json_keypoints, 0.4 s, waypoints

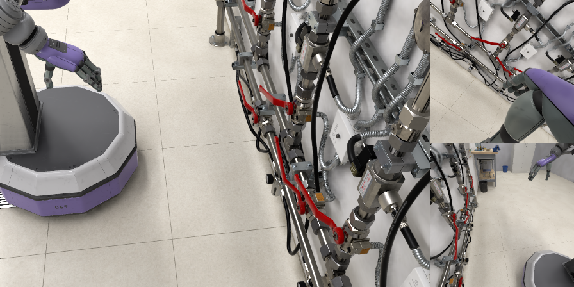R 193 -504 891, 0 0 -100, 100 0 0, 93, tips 15 -10 122, 21 103 119, 4 105 123, -13 105 119, -28 101 98. Camera 356 -1398 1634, 14 66 -74, 99 -16 5
{"arm": {"points": [193.1, -503.6, 1011.2, 136.3, -503.6, 891.3, 249.4, -503.7, 891.2], "thumb": [14.8, -9.7, 122.0], "index": [21.3, 103.4, 119.1], "middle": [3.9, 105.1, 122.9], "ring": [-12.6, 105.4, 119.5], "little": [-28.4, 101.5, 98.4]}}

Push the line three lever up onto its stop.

{"arm": {"points": [192.9, -503.6, 902.3, 136.3, -503.7, 782.4, 249.4, -503.7, 782.3]}}
